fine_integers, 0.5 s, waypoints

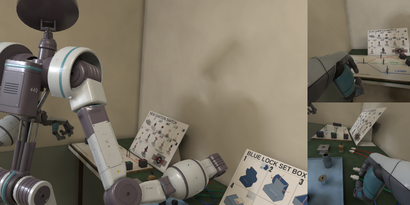R 373 -573 803, -15 31 -94, 90 44 0, 10, tips 24 37 133, 26 79 135, 9 54 93. L 462 222 921, 10 -50 -86, -97 14 -19, 9, tips 24 -37 133, 26 -80 135, 8 -54 93. Base. Camera -975 -980 1481, 90 41 -17, 42 -91 6
37251,-57266,80287,-14994,-23998,-2690,958,2423,3691,13302,2626,7944,13504,883,5436,9321,46166,22235,92114,17846,-21639,6823,915,2437,-3720,13295,2630,-7951,13512,834,-5399,9301,0,0,0

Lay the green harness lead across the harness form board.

36934,-56672,79798,-14906,-24078,-2693,1001,2409,3637,13304,2614,7872,13474,880,5437,9331,46150,22234,92128,17845,-21640,6829,919,2427,-3729,13299,2614,-7938,13479,832,-5446,9286,1,3,-1
